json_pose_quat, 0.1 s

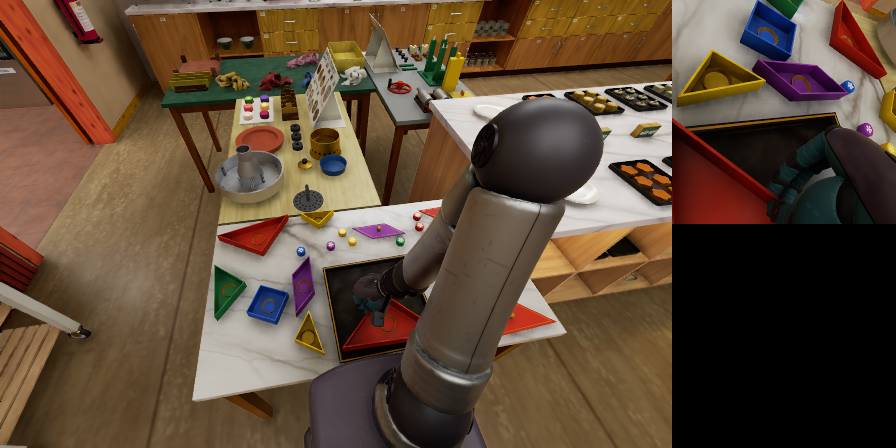R 311 2 98, -14 -16 -98, 67 71 -21, 0, tips 16 39 124, 24 52 125, 7 51 125, -10 43 56, -22 42 51. Base. Camera 18 141 825, 64 -10 -76, -16 -99 0
{"arm": {"position": [0.311, 0.002, 0.098], "rotation": [0.035, -0.365, -0.925, 0.098], "gripper": 0.000, "thumb": [0.016, 0.039, 0.124], "index": [0.024, 0.052, 0.125], "middle": [0.007, 0.051, 0.125], "ring": [-0.010, 0.043, 0.056], "little": [-0.022, 0.042, 0.051]}, "base": [0.000, 0.000, 0.000]}

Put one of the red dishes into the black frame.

{"arm": {"position": [0.311, 0.002, 0.096], "rotation": [0.036, -0.365, -0.925, 0.099], "thumb": [0.017, 0.062, 0.114], "index": [0.022, 0.043, 0.121], "middle": [0.005, 0.041, 0.119], "ring": [-0.011, 0.042, 0.056], "little": [-0.021, 0.041, 0.051]}}
